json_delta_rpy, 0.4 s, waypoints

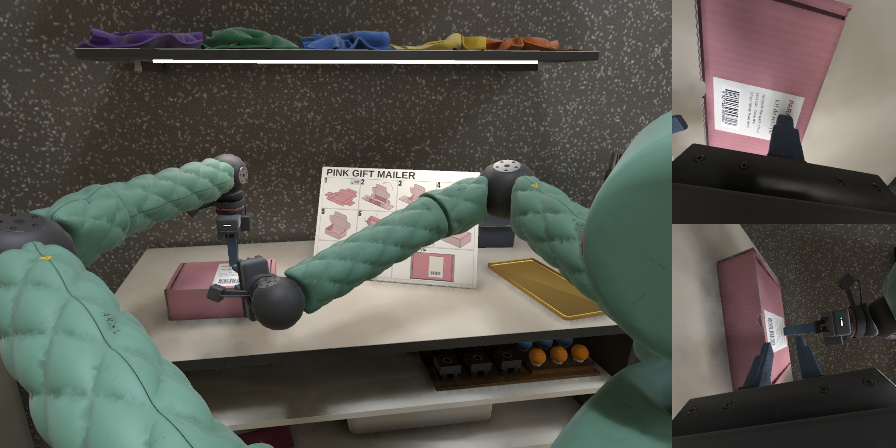R 808 149 109, 98 9 -18, 18 1 98, 32. L 945 130 91, 0 0 -100, 94 -35 0, 0. Base. Camera -30 325 505, 86 -41 -32, -43 -90 0

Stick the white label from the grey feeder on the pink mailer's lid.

{"right": {"position": {"x": -64.8, "y": -50.9, "z": 44.0}, "rotation": {"roll": -0.9, "pitch": 8.6, "yaw": -0.3}, "grip": 0.55}, "left": {"position": {"x": -36.4, "y": 13.8, "z": -8.8}, "rotation": {"roll": -0.2, "pitch": -0.2, "yaw": 0.0}}, "base": {"forward": 0.2, "left": -0.1, "turn_left": 0.0}}
